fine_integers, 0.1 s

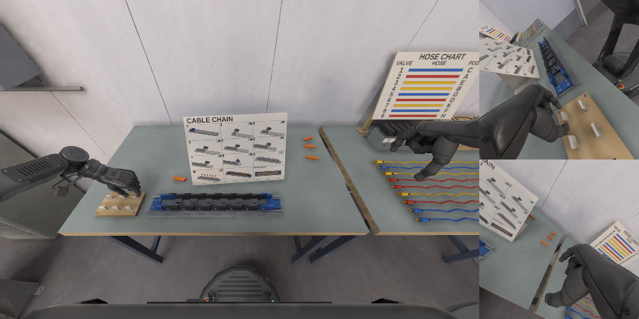R 327 -402 337, 0 0 -100, 100 0 0, 50, tips 15 3 124, 15 91 125, 7 44 74, -10 40 66, -22 39 59. L 403 437 44, 0 -1 -100, -2 100 -1, 20, tips 15 -22 125, 15 -71 125, 6 -44 75, -10 -40 66, -21 -39 60. Base. Head 0 48. Camera 69 0 626, 67 0 -74, 0 -100 0
32679,-40201,33669,22209,22203,-25,4959,1492,280,12437,1529,9080,12550,663,4397,7409,-972,4018,6570,-2151,3933,5945,40340,43679,4405,384,-31403,95,2035,1498,-2220,12463,1511,-7113,12512,640,-4396,7459,-988,-4020,6618,-2130,-3898,5989,0,0,0,-6,8374

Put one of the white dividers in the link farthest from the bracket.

32663,-40216,33669,22211,22202,-19,4961,1497,287,12438,1530,9135,12541,664,4397,7419,-977,3946,6507,-2140,3887,5977,40351,43692,3734,385,-31411,85,2037,1523,-2294,12417,1567,-7172,12505,634,-4387,7498,-926,-3998,6584,-2102,-3876,6035,3,-2,-1,8,8368
